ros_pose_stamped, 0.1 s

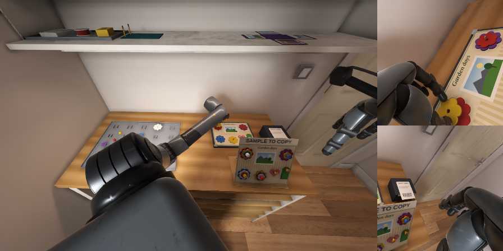R 505 13 390, 0 0 -100, 100 0 0, 96, tips 17 -13 122, 29 106 123, 6 107 125, -18 107 121. L 616 446 52, -1 0 -100, -94 -33 1, 13, tips 17 -26 124, 25 -65 124, 6 -45 64, -14 -42 56. Base. Head 54 44. Camera 98 66 624, 42 58 -70, 81 -59 0
right_pose: {position: {x: 0.5051, y: 0.0131, z: 0.3896}, orientation: {x: 0.707, y: 0.707, z: 0.000, w: 0.000}}
right_gripper: {position: 0.0960}
right_thumb: {thumb_x: 0.0168, thumb_y: -0.0127, thumb_z: 0.1219}
right_index: {index_x: 0.0291, index_y: 0.1060, index_z: 0.1235}
right_middle: {middle_x: 0.0056, middle_y: 0.1070, middle_z: 0.1246}
right_ring: {ring_x: -0.0180, ring_y: 0.1068, ring_z: 0.1211}
left_pose: {position: {x: 0.6156, y: 0.4456, z: 0.0516}, orientation: {x: 0.817, y: -0.577, z: -0.002, w: 0.004}}
left_gripper: {position: 0.0126}
left_thumb: {thumb_x: 0.0165, thumb_y: -0.0261, thumb_z: 0.1235}
left_index: {index_x: 0.0252, index_y: -0.0655, index_z: 0.1244}
left_middle: {middle_x: 0.0056, middle_y: -0.0449, middle_z: 0.0636}
left_ring: {ring_x: -0.0135, ring_y: -0.0424, ring_z: 0.0563}
base: {forward: 0.0000, left: 0.0000, turn_left: 0.000}
head: {pan: 0.940, tilt: 0.776}

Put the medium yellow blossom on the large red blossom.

right_pose: {position: {x: 0.5053, y: 0.0130, z: 0.3896}, orientation: {x: 0.707, y: 0.707, z: 0.000, w: 0.000}}
left_pose: {position: {x: 0.6166, y: 0.4458, z: 0.0502}, orientation: {x: 0.817, y: -0.577, z: -0.002, w: 0.004}}
left_gripper: {position: 0.0000}
left_thumb: {thumb_x: 0.0176, thumb_y: -0.0333, thumb_z: 0.1215}
left_index: {index_x: 0.0253, index_y: -0.0584, index_z: 0.1224}
left_middle: {middle_x: 0.0056, middle_y: -0.0450, middle_z: 0.0636}
left_ring: {ring_x: -0.0134, ring_y: -0.0424, ring_z: 0.0562}
base: {forward: 0.0000, left: 0.0001, turn_left: 0.000}
